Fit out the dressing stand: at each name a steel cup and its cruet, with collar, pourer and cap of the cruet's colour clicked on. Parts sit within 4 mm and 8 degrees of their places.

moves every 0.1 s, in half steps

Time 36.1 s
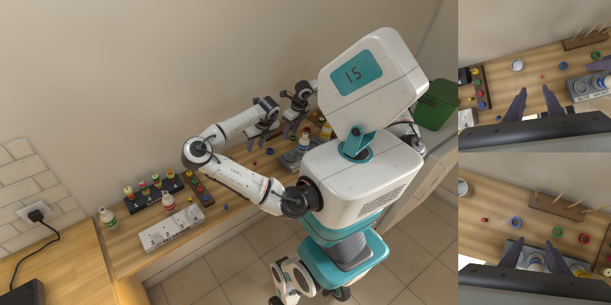C544 R560713485492599507578501563056e638630480 L514693447486596526589501545042e467633379

R416552485491514492500 L401500457500482503500
R425548487492514494500 L401500457500480503500
R436542489494512495500 L402500458502480501500
R458536494495506496500 L401500457502480501500
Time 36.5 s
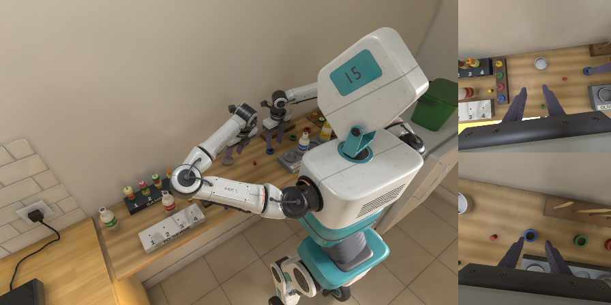C544 R543723482499600501584500554056e616639478 L492693437482595524582501557042e461641360

R480530496 L401500457500480503500
R494518501499502502500 L402500458500480503500
R499504502 L402500458500480503500
L401500457500480503500
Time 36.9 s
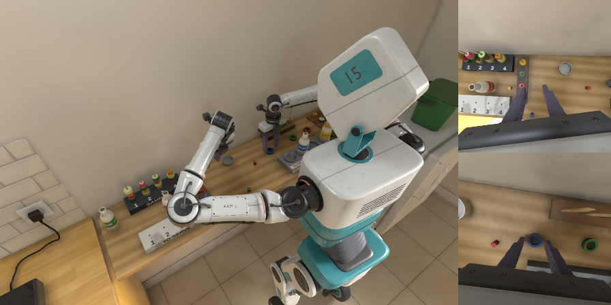C544 R540728481500600500585500553056e613642478 L469693427477595522572501569042e460650345

L399500456500482503500
L401500457500482503500
L401498457500480503500
L402498455500480503500
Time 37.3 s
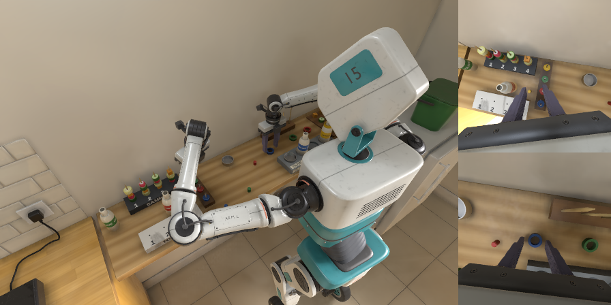C544 R540728481500600500585500553056e613642478 L447693417473595519562502579042e462657335

L402500455502480504500
L401500457502480504500
L401500457500480503500
L401500457500480503500
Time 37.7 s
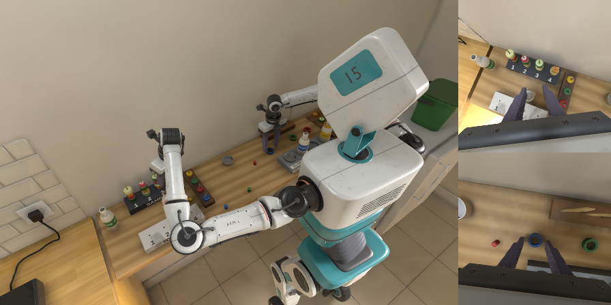C544 R540728481500600500585501553056e613642478 L425693407470594515549502587042e463660330

L402498458502482504500
L402498458502482504500
L399500458502480504500
L399500458500480503500
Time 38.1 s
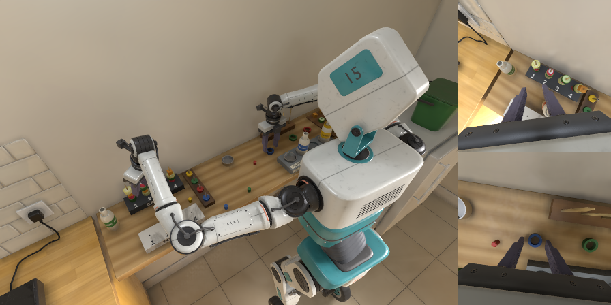C544 R540727481500600500585501553056e613642478 L403693397467594512535501593042e463659331

Re500502500 L402498458500480503500e494480523
L401498460502482504500e491476529
L401496460502482504500e492474540
L413508464500482503500e493476546
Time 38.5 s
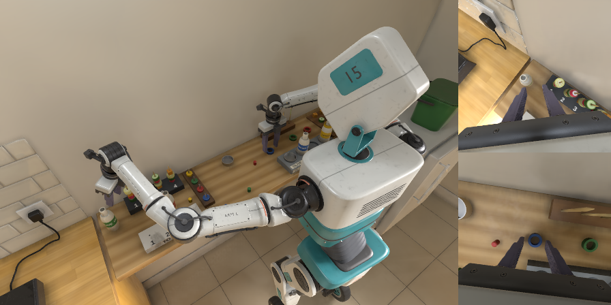C544 R540727481500600500585500553056e613642478 L381693387465593507522501598042e461654339

L425510472502484504500
L450518482
L477524494500496503500
L490514502
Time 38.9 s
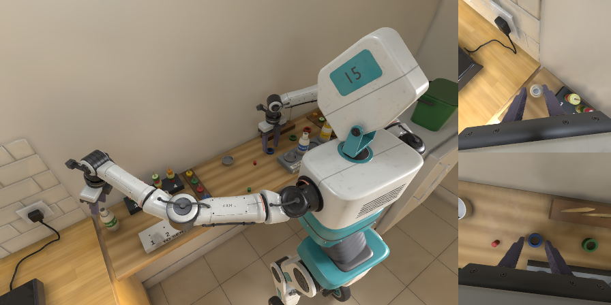C544 R540727481500600500585500553056e613642478 L370697382464593505514500599042e460652346

L497504503
hold
hold
hold
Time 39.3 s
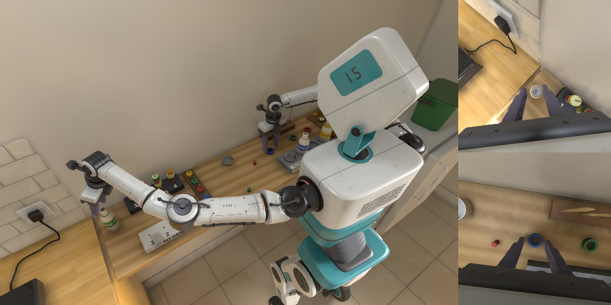C544 R540727481500600500585500553056e613642478 L369698382463593505514500599042e460652346

R502514501 L500520503
R502526504e497506500 L503540505
R500526503 L502544504
R500520500 L500534503
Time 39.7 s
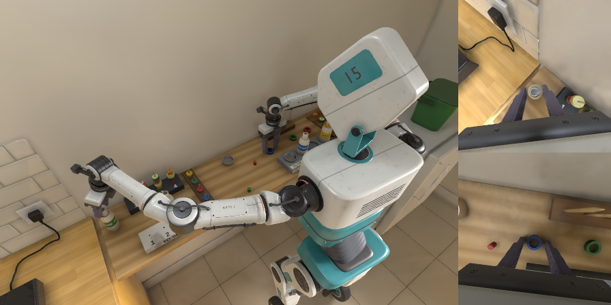C544 R540732482500600500585500553056e612644478 L370705383463593505514500599042e460655344

R500512500 L500518500
hold
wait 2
R500500500500500500460 L500500500500500500460
R500500500500500500460 L500500500500500500460
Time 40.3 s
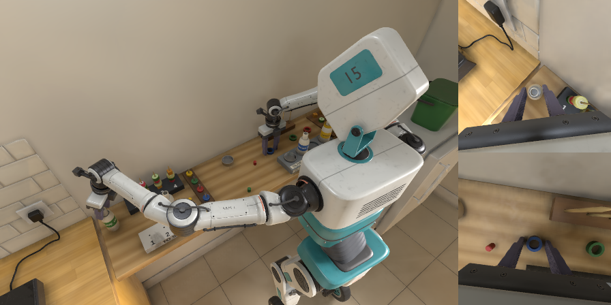C544 R540733482500600500585500553056e612644478 L370707383463593505514500599042e460656344

R500500500500500500460 L500500500500500500460
hold
R500500500500500500461
L500500500500500500478
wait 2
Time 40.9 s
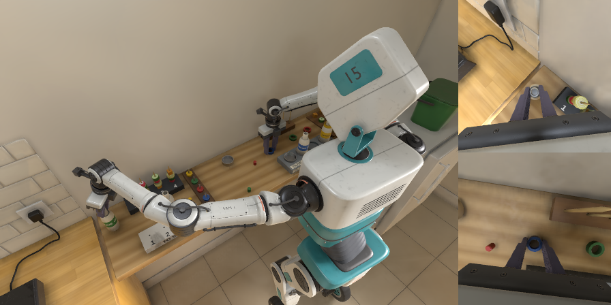C544 R540733482500600500585500553039e612644478 L370707383463593505514500599022e460656344

R503488500 L504488501
R510466498 L509466505
R524444494 L521440512500504500500
R545430490 L536422522500508500500
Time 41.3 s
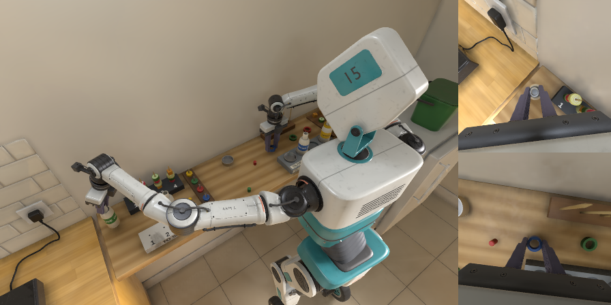C544 R542726481499600500585500553039e616640478 L372700384464593505515500599022e460654343

R558422486 L548414527500508500500
R562420484 L552410528500508500500
R565418484e566448492 L554414529500508500500
R565418484 L555422530500508500500
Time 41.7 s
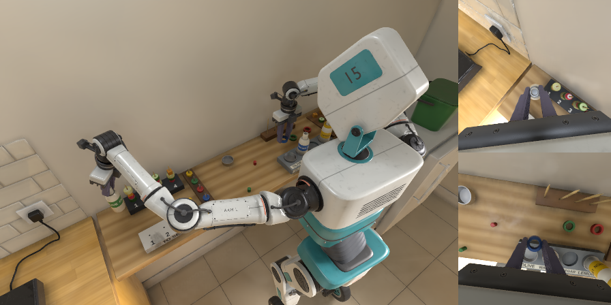C544 R556708478499600500585501553039e631629478 L383681391464593508521500598022e461650342

R564418485 L564442535500510500500
R564420485 L582472542500512500500
R562436484 L592494545500514500500
R557464485 L597500546501516498500e504506480
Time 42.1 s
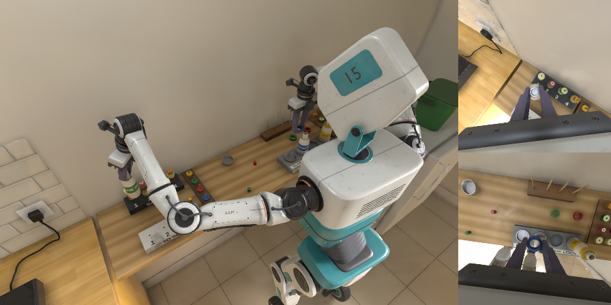C544 R570691475499600500585501553039e646622476 L401673399463592511530501595022e461651340

R546494489 L598502547500516497500
R528518495e524500499 L600500546500516497500
R513522497 L600504546500516497500
L599512543500516497500
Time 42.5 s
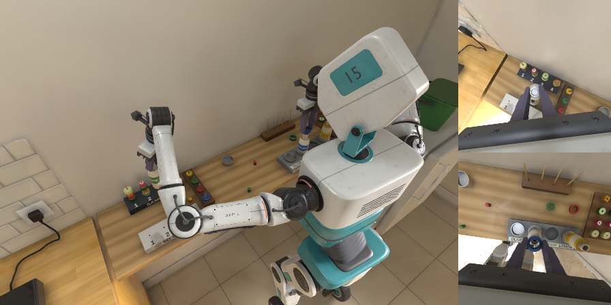C544 R577693473500600500585501553039e652621475 L423673409465592515541501591022e462651338

L599518543501516498500
L601520542501516498500
L602520540500516497500
L602520540500516497500
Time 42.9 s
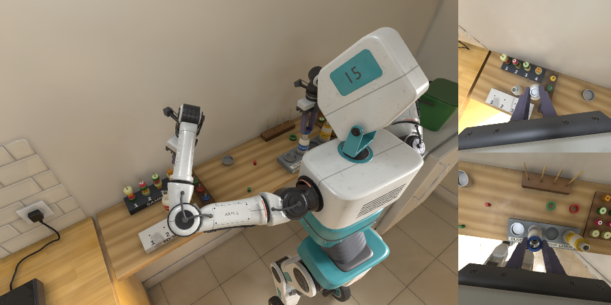C544 R577693473500600500585500553039e652622475 L445676418467592519552501586022e461651340

L603522538500516497500
L603522536500516497500e500476526
L603520536500516497500
L604520534500514497500
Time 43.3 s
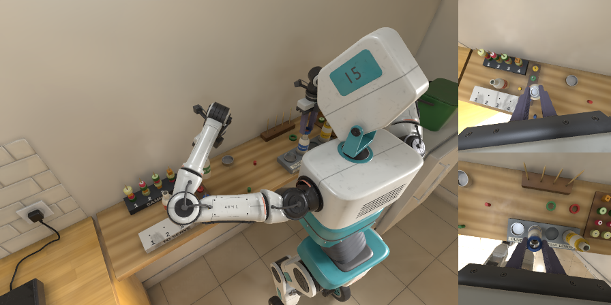C544 R577693473500600500585500553039e652622475 L467681426469592522561501579022e461646346

L604522534500514497500
L604520534501516498500
L605520530501516498500e510462557
L604520529500516497500
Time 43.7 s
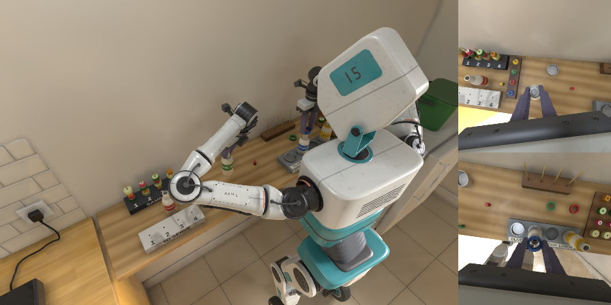C544 R577693473500600500585500553039e652622475 L490685433472592526570501572022e462638359

L605518527500516497500
L606520528500516497500
L606520525501516498500e533464582
L605518524501516498500e542462581
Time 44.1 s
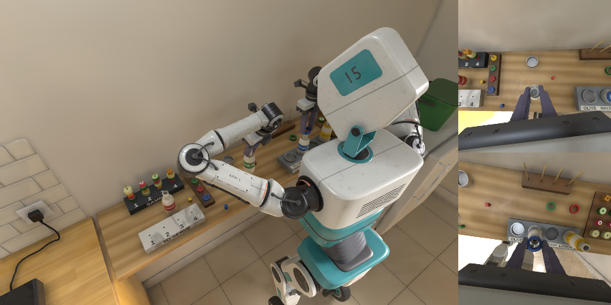C544 R577693473500600500585500553039e652622475 L513690439476593529578501563022e468630377

L600516520500514497500e546468579
L591516518500512497500e548476574
L573514516501512498500e541486557
L552510512501508498500e532490540
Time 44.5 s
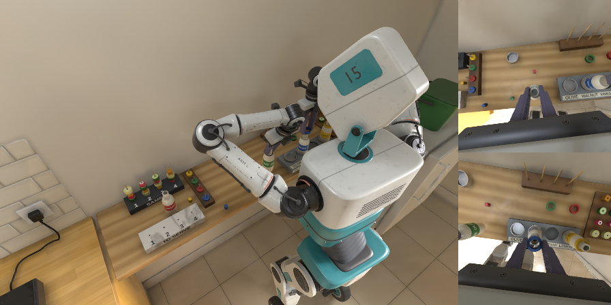C544 R577693473500600500585500553039e652622475 L533694443479593531584501555022e478624393

L532504506500504497500
R500500500 L512500502500502500500
hold
hold
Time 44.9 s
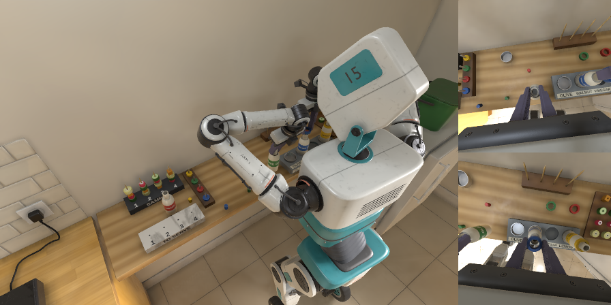C544 R577693473500600500585500553039e652622475 L537694444480593532585500553022e481623396

R500504500
R502510501 L500500500
R502518501
R500524500
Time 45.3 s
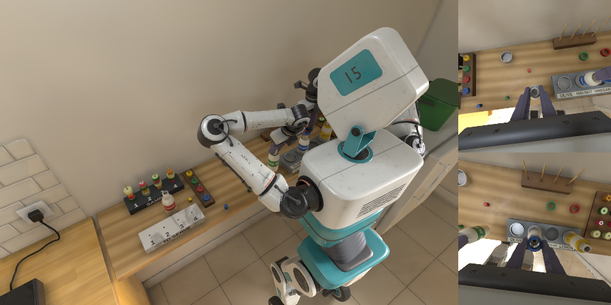C544 R577696473500600500585500553039e652623476 L537694444480593532585500553022e481623396

R500532500
R500536500
R500528500
R500518500
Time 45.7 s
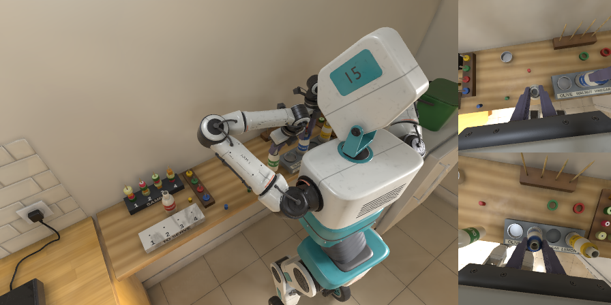C544 R577702473500600500585500553039e652625477 L537694444480593532585500553022e481623396

hold
hold
R500502500500500500517
hold
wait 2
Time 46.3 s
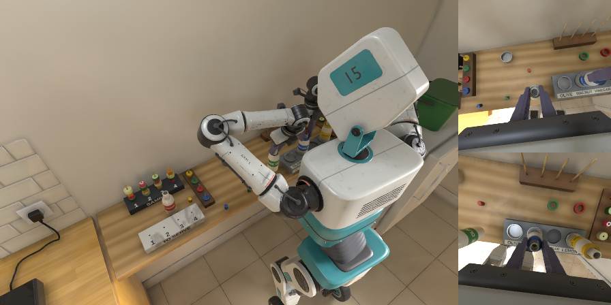C544 R577703473500600500585500553045e652626478 L537694444480593532585500553022e481623396

hold
hold
R500494500
R499476504
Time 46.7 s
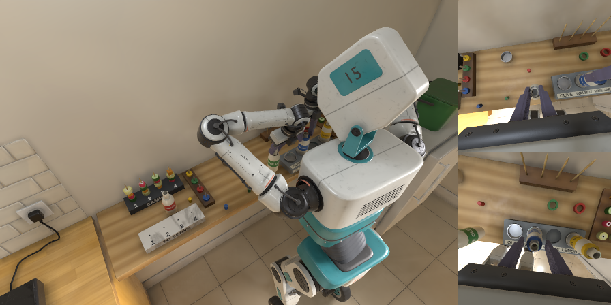C544 R577702473500600500585500553056e652626478 L537694444480593532585500553022e481623396

R497462516 L502498501
R494472539e498492496 L514496511
R493496559 L531492525
R492536569 L548488539
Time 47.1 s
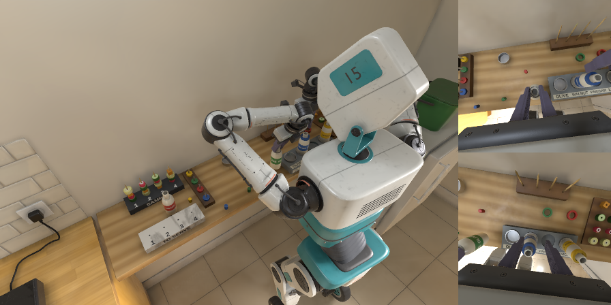C544 R576699483500600500585501553056e651625477 L542693448480593531585500553022e484622400

R491570568 L559484548
R491584565 L565484554
R492584563e479542519 L565486554
R494578557e480536515 L557498547
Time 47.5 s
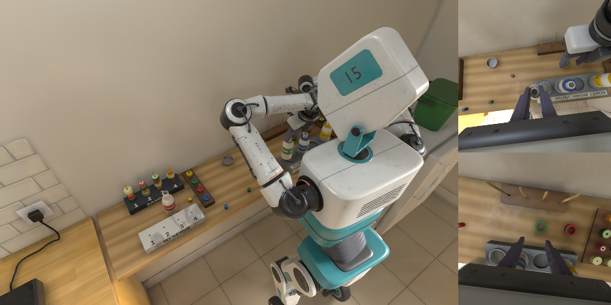C544 R574717497500600499585500553056e647635482 L556690459479593531584501554022e498620411

R493568549 L545512537
R493552536 L526520522
R495536525 L511522509
R497516513 L503514503
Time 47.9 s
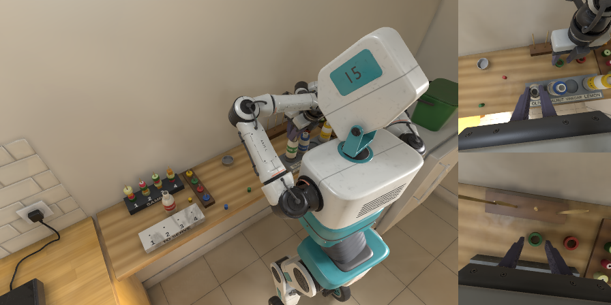C544 R573728504500600499585500553056e643642485 L561695464480593532585500553022e505622416

R499504504
hold
hold
hold
L497504500
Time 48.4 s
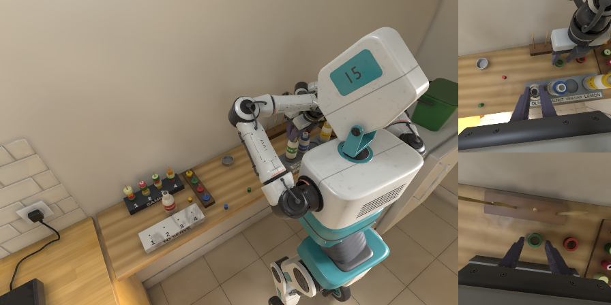C544 R573728505500600500585500553056e643642485 L561695463480593532585500553022e505622417

L497510500
L499516502
L500520500e502502501
L501520498
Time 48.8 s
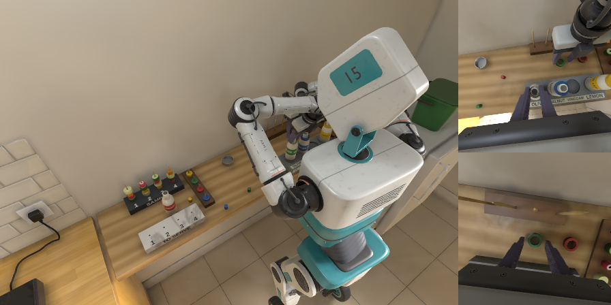C544 R573728505500600500585500553056e643642485 L561698464480593532585500553022e505623417

L501514498
L500512500
L500512500
L500508500
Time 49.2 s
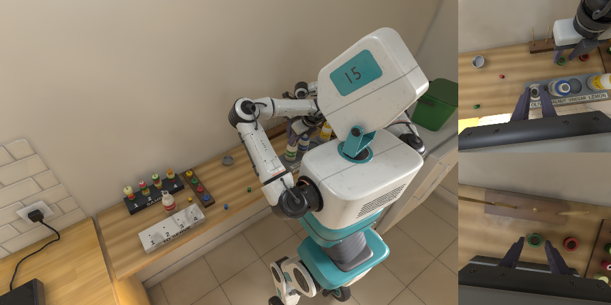C544 R573728505500600500585500553056e643642485 L561702464480593532585500553022e505624418

hold
hold
L500500500500500500540
L500500500500500500540
L500500500500500500540
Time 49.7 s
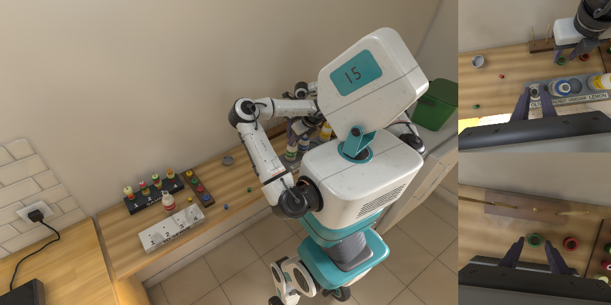C544 R573728505500600500585500553056e643642485 L561702464480593532585500553033e505624418

L500500500500500500539
hold
hold
hold
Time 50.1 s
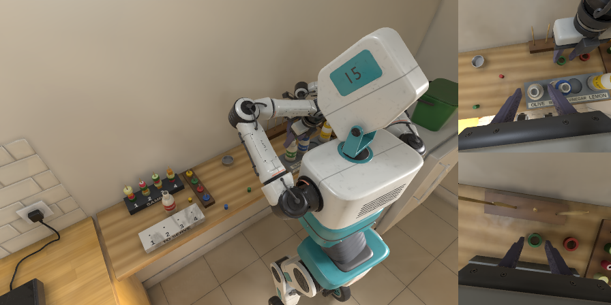C544 R573728505500600500585500553056e643642485 L561702464480593532585500553072e505624418

hold
L494490501
L487470500
L467460502498502499500
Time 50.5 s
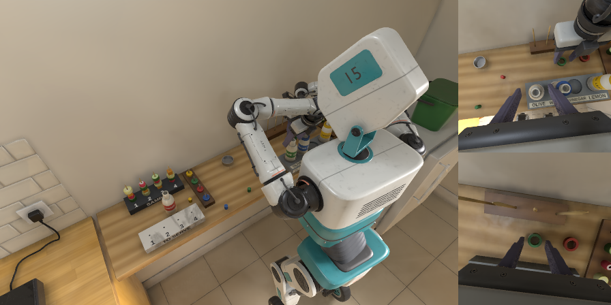C544 R573728505500600500585500553056e643642485 L560699464480593532585500553072e503623416

L438464503497506497500
L414484504496506499500
L407516503496506499500
L407536503496506499500
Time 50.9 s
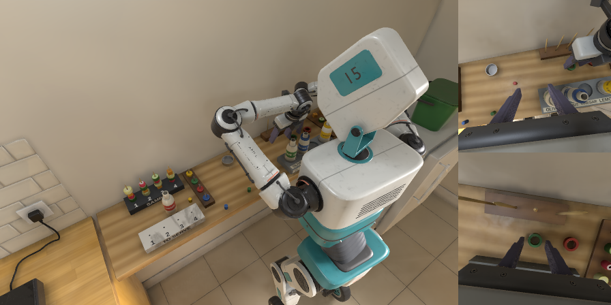C544 R573728505500600500585500553056e643642485 L543696464483594530587500549072e488627408

L405544502496506499500e432538454
L404544503496506499500e439538452
L405544505496506499500e444536449
L405544505496506499500
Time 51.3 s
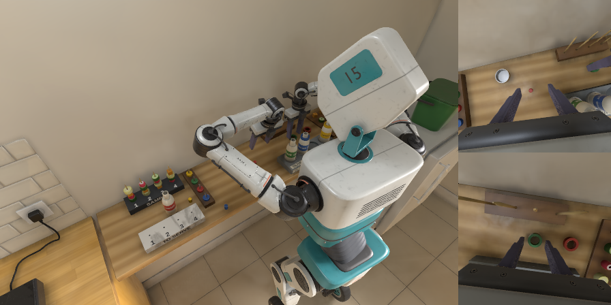C544 R573728505500600500585501553056e643642485 L521706465486595528589500545072e474635397

L407542503496506499500
L407542503497506497500
L405542502497506497500
L409542503497504500500
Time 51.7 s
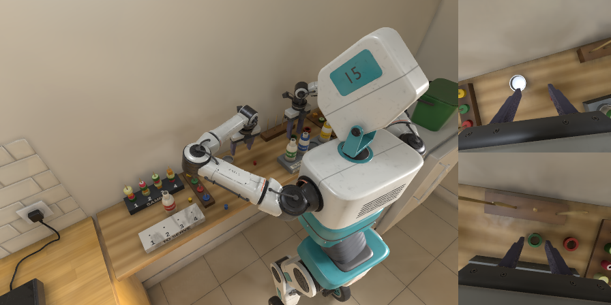C544 R573728505500600500585501553056e643642485 L500715466490596525592499540072e466644386

L422540503497504500500
L443534503497504500500
L467530502
L486524501
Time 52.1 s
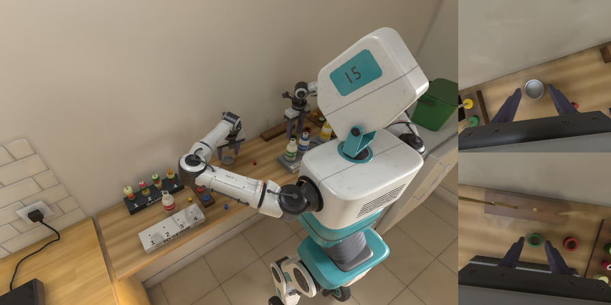C544 R573728505500600500585500553056e643642485 L487723466490597524593500538072e463650382

hold
L500502500500500500500
hold
hold
R500512503 L502512501e500498500
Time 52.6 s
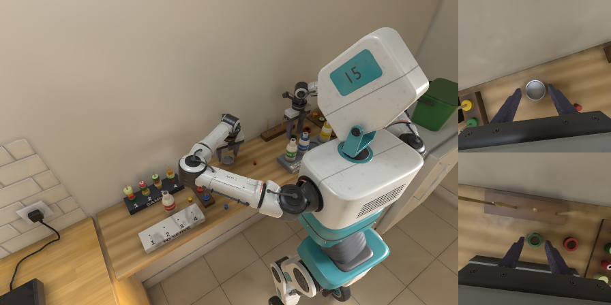C544 R573728505500600500585500553056e643642485 L486725466490597524593500538072e463650382

R500524503 L502524501e500502503
R502528501 L502524501e500504503
R500522500 L500520500
R500510500 L500510500
